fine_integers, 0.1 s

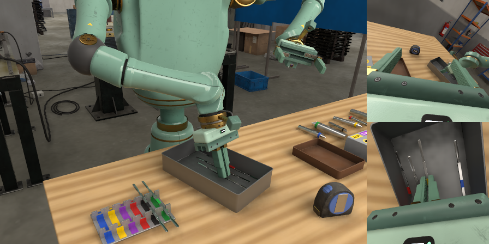R 503 -26 867, 30 12 -95, 39 -92 0, 5. L 383 268 1090, 88 -45 -14, -41 -88 24, 110. Camera 1068 -336 1289, -86 31 -41, 34 94 0
50287,-2565,86658,-29777,-6078,-5002,480,38309,26763,108982,20594,-2315,16923,11000

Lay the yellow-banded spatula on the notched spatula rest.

50318,-2548,87314,-29775,-6078,-5001,0,38329,26748,108984,20594,-2318,16923,11000
